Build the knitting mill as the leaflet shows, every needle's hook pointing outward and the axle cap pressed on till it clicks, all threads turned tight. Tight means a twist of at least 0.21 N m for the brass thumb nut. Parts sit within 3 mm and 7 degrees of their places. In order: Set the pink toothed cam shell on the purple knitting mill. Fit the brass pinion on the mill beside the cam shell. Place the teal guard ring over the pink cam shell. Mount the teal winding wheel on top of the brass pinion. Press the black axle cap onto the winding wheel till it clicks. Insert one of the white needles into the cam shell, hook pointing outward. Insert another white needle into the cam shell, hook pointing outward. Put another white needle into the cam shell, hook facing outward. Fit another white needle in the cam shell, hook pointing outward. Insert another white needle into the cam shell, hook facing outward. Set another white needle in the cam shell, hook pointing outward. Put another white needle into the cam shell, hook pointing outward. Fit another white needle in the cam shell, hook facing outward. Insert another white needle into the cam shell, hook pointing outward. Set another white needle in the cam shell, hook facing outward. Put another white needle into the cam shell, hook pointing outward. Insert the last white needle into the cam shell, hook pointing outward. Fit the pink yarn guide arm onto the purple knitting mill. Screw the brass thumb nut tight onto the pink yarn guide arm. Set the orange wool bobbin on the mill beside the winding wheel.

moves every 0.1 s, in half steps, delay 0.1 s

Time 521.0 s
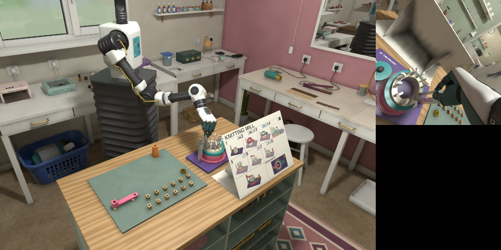C530 R527677524488597481566494425000t516540625i516555626m507545562r490543556l478542551e447653579

hold
R501504497
R501506497
R503508497t500508497
R503508497
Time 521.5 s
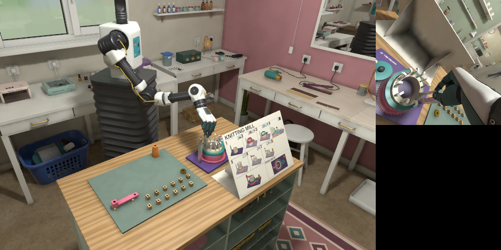C530 R527677524488597481566494425000t516540625i516555626m507545562r490543556l478542551e447653579

R503508495
R503510495501498502500
R503512497503498503500
R505512496503500503500
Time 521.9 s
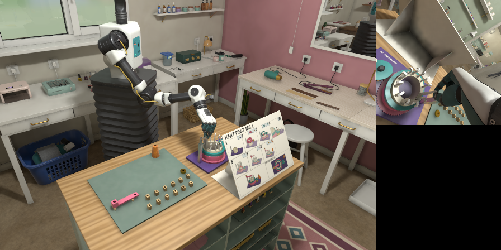C530 R527679524487597482567495426000t515540625i516555626m507545562r490543556l478542551e447653578

R504512494
R504512494503500503500
R505512496504500505500
R505512496
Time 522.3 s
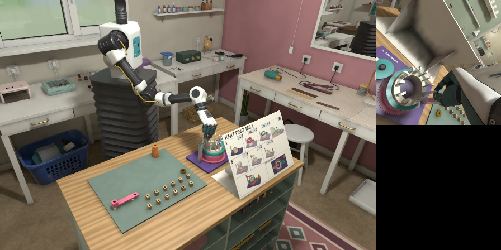C530 R528681524485597483567498426000t515540625i516555626m507545562r490543556l478542551e448653578

R505512496501500502500
R503512497
R501512497
R501512497
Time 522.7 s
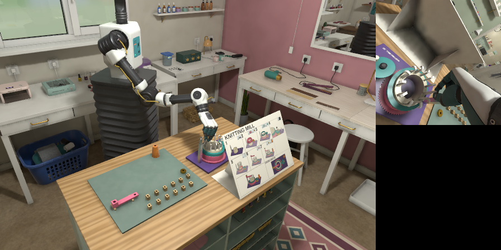C530 R528683523483597484567499426000t515540625i516555626m507545562r490543556l478542551e448652577

R501512497
R503514497
R503514497
R501512497
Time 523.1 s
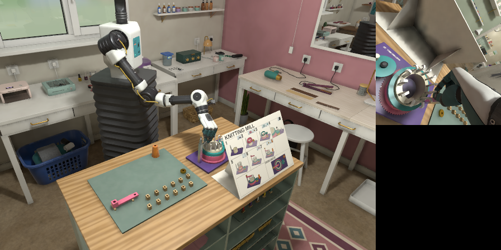C530 R528686523483597484567499426000t515540625i516555626m507545562r490543556l478542551e448652577

R501510497
hold
hold
hold
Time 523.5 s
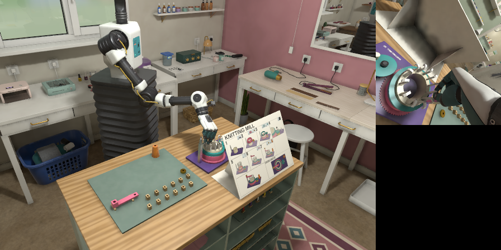C530 R528687523483597484567499426000t515540625i516555626m507545562r490543556l478542551e448653577

hold
R501504497
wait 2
Rt501504499i501495499
Rt500499500i500499500
Rt500498500i500502500
Rt500496500i499504500
R501504497t500493499i499507499m500500502r500499502l500499501
Rt500494500i499505500m500497504r500496503l501498505
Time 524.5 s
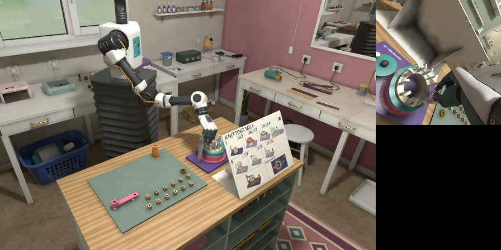C530 R528687523483597484567500426000t515537625i516558626m507545563r490543556l478542551e448653577

Ri500502500m500499505r500499505l500499503
Rt501496501m500499508r500499503l501498503
R504496499t501496501i500501500r500501505l501498503
R504482499t501495501m499500505
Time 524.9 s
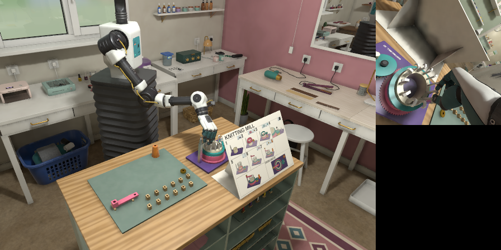C530 R528687523483597484567499426002t514535624i516561625m507543570r490541561l479539555e448653577

R504470499r500501503l500500502
R501466497m500500502r500500502l500500501
R501474496t500501500l500500501
Rl500500501
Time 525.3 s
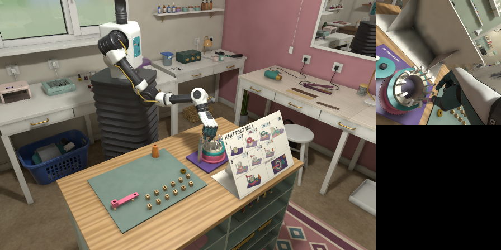C530 R528681524483597484567499426007t515530625i516562625m506543574r490541565l479538558e449652577

Rr500499501
R503502497l500501501
hold
R497492492t500489500i500512500
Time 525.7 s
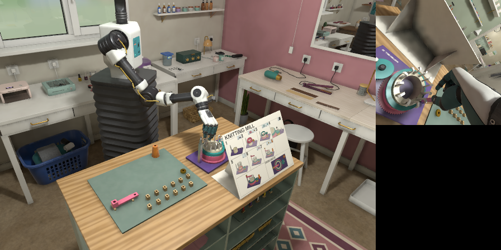C530 R528680523483597484567499426006t515532625i516562625m507543574r490540566l478539559e449652577

R487476485498500501500t500487500
R466470469
R445478449499502503500i499504500
R430490437497502503500
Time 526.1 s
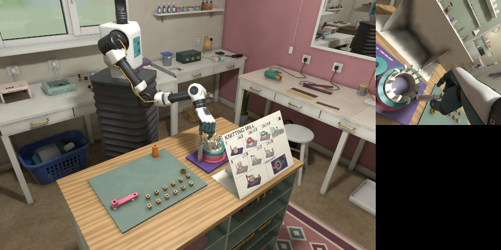C530 R523675519483597483567499425023t515520625i516573625m507543574r490540566l478539560e447653575

R425500432497502503500
R422506431497502505500
R422510431
R422516429497500505500
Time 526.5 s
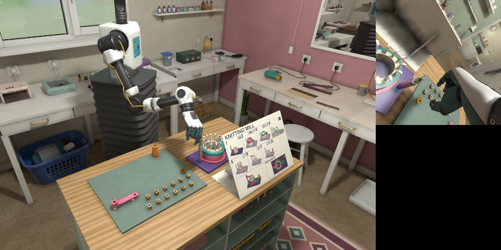C530 R506675505480596481566499424025t515519625i515574626m507543574r490540566l478539560e435657563

R424518430497502505500
R422520431497502505500
R423520433
R425522432497502503500
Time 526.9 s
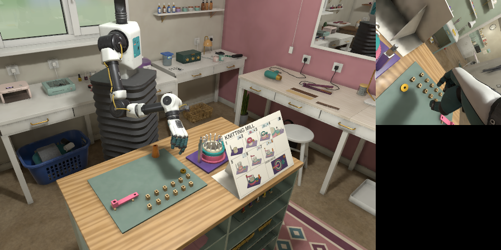C530 R488678490477595480565499424025t515519625i515574626m507543574r490540566l478539560e417657549

R425524432497502503500
R425526432497502505500
R424526430
R424528430497502503500
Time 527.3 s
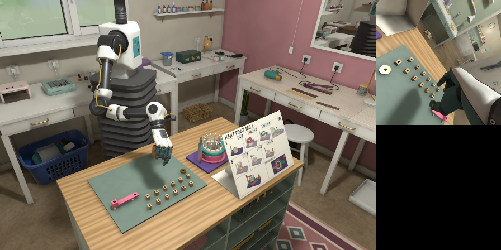C530 R469684474474594478564499423025t515519625i515574626m507543574r490540566l478539560e392646531

R425530432497502503500
R425532434
R427532432499500503500
R427534434497500505500
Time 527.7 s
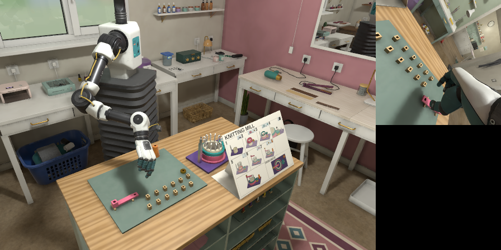C530 R454689462472593477563499423025t515519625i515574626m507543574r490540566l478539560e381636524

R430534435497502505500
R437534439497502503500
R444534445
R453532454499502503500
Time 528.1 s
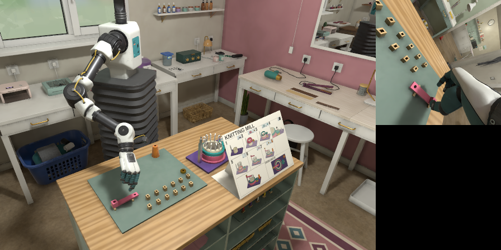C530 R437696448470592475563500422025t515519625i515574626m507543574r490540566l478539560e374626520

R465532463499502503500
R479530473
R490528482498500501500
R501522491
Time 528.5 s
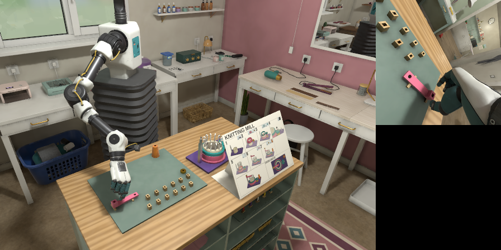C530 R431701443469592475562500422025t515519625i515574626m507543574r490540566l478539560e375629521

hold
hold
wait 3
R503504495
hold
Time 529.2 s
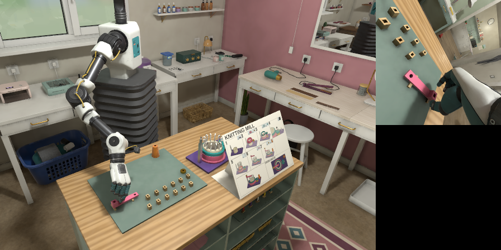C530 R431703443469591474562500422025t515519625i515574626m507543574r490540566l478539560e376631522

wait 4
R503518495
R503532495501500502500
R503538495
R503534495
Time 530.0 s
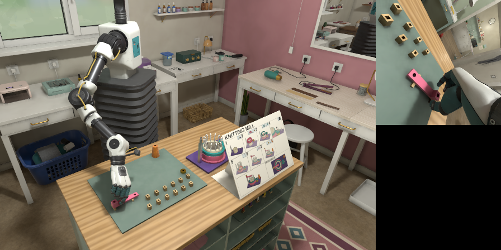C530 R431707443468591475562500422025t515519625i515574626m507543574r490540566l478539560e378635524

R503530495
R503522495
R501514496
hold
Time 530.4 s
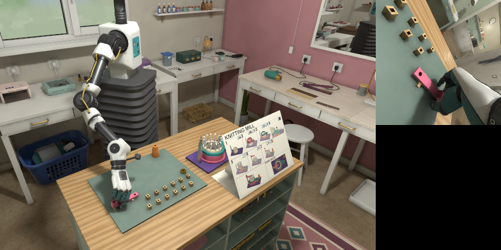C530 R431712443468591475562500422025t515519625i515574626m507543574r490540566l478539560e382639527

hold
R503504495
hold
Rt500507500i500494500
hold
Rt500507500i500494500
Rt500505500i500494500
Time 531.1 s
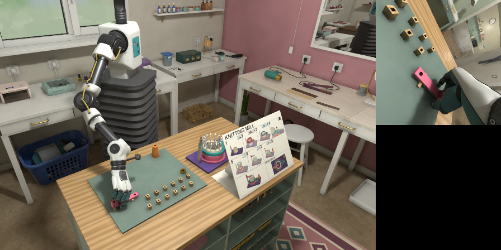C530 R431713443468591475562500422018t515524625i515570626m507543574r490540566l478539560e382640527

Rt500505500i500494500
Rt500505500i501494500
Rt500505500i501494500
Rt500503499i501496499
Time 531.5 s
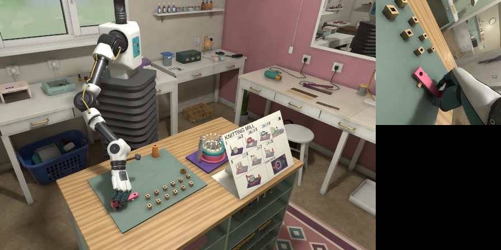C530 R431712443468591475562500422009t515529625i515564626m507543574r490540566l478539560e382640527

Rt500508497i501491497m500500498r500500498l501500499
Rt501513496i502487496m500500497r500500497l501500497
Rt501514496i502487496m500500497r500500497
Ri502487496m500500497r500500497l501500497
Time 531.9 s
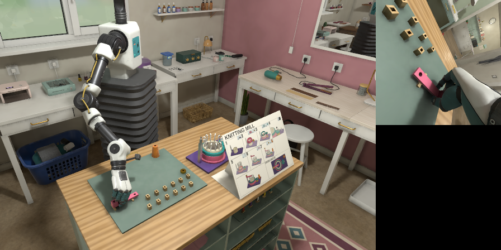C530 R431713443468591475562500422008t515530624i516562626m507543573r490540564l479539558e382640527

Rm500500497r500500497
Rm500500497r500500497l500500498
hold
Rm500500497r500500497l500500498
hold
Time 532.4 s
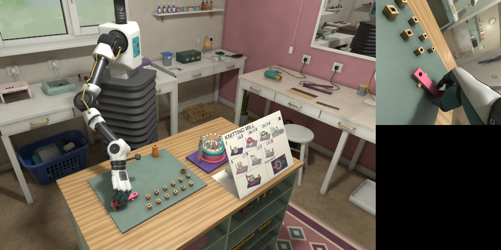C530 R431713443468591475562500422007t515530624i516562626m507544568r490540559l479539554e382640527

R502502493t502514496m500500497r500501498l500501498
hold
Rm500501497r499501499l500501499
hold
Rr500501499l500501499
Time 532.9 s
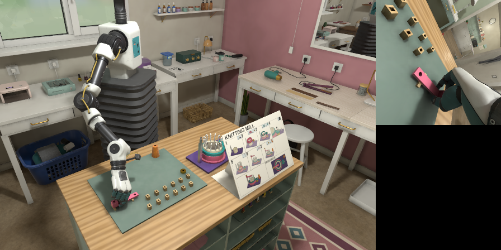C530 R431712442468591475562500422008t516530624i516562626m507544564r490541557l478541552e382640527

R503500495
R503480495
R508460499r499501499
R527444516
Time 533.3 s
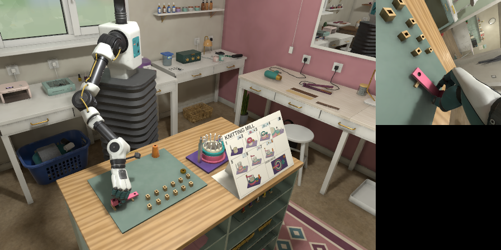C530 R432707442468591474562500422008t516530624i516562626m507545563r490542556l478541551e379636525

R547436533
R563440544500498500500
R575448553
R578456556
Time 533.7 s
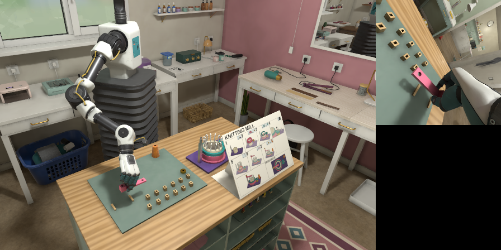C530 R442695451468591473563499423008t516530624i516562626m507545563r489542556l478542551e376630522

R578460556503498501500
R576464557
R579466560
R581468559500498500500
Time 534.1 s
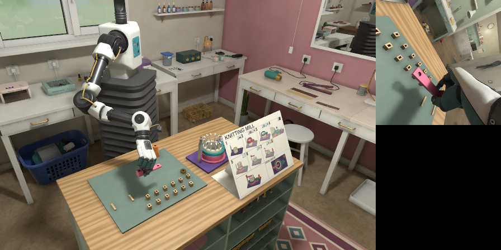C530 R460685466469591474564500423008t516530624i516562626m507545563r489542556l478542551e386641527

R582468561
R582470561
R582472561500498500500
R582474561
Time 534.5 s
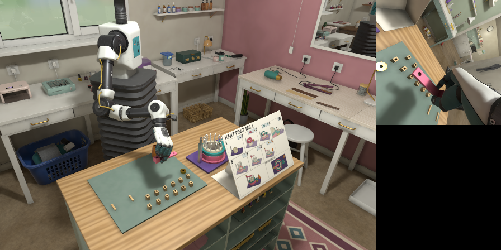C530 R475679478469591473565500424008t516530624i516562626m507545563r489542556l478542551e400651536

R582474561501498502500
R582476563501498502500
R580478564500498500500
R580480562500498500500
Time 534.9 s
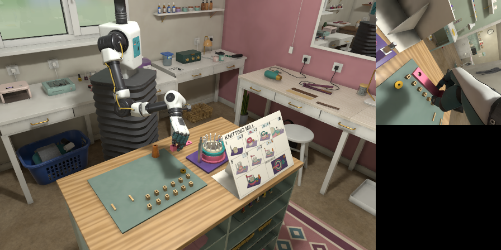C530 R492673492469591473566500425008t516530624i516562626m507545563r489542556l478542551e422657551

R582480561500498500500
R580482562500498500500
R577486561
R570492553500498500500
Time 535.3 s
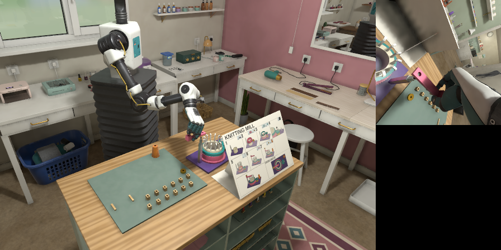C530 R511668508469591472567500426008t516530624i516562626m507545563r489542556l478542551e444654568

R561496545
R550502536502498499500
R539510527
R521518514499498498500
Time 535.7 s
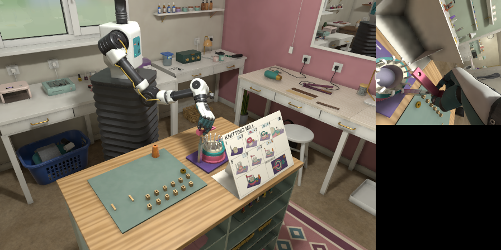C530 R522668517469591472568500426008t516530624i516562626m507545563r489542556l478542551e452649575

R508522504
R501516497
R501508496
hold
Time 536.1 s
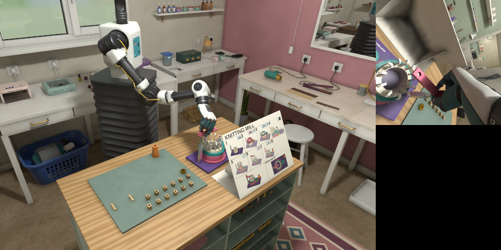C530 R523671518470591472568499427008t516530624i516562626m507545563r489542556l478542551e451650576

hold
Rt503513496r500501500
hold
hold
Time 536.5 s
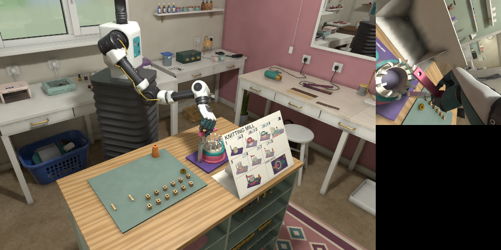C530 R523671518470591472568499427008t517531624i516562626m507545563r490543556l478542551e451650576

R502500499
hold
hold
Rt500513497
hold
